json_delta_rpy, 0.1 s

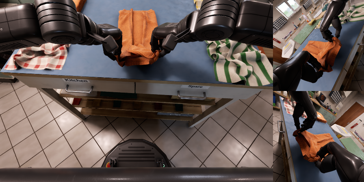R 451 -81 948, 6 4 -100, 80 59 7, 2, tips 15 40 122, 21 57 124, 4 58 125, -12 54 122, -27 56 110. L 440 72 953, 6 -4 -100, -85 52 -7, 1, tips 15 -35 124, 21 -50 126, 5 -52 125, -13 -46 122, -28 -49 109. Base. Head 0 56. Camera 112 0 1298, 47 0 -88, 0 -100 0

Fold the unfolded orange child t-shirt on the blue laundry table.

{"right": {"position": {"x": 3.8, "y": -0.1, "z": 6.1}, "rotation": {"roll": -0.5, "pitch": 0.6, "yaw": -0.5}, "grip": 0.00}, "left": {"position": {"x": 4.9, "y": 0.0, "z": 6.0}, "rotation": {"roll": 0.5, "pitch": 0.6, "yaw": 0.0}, "grip": 0.00}}
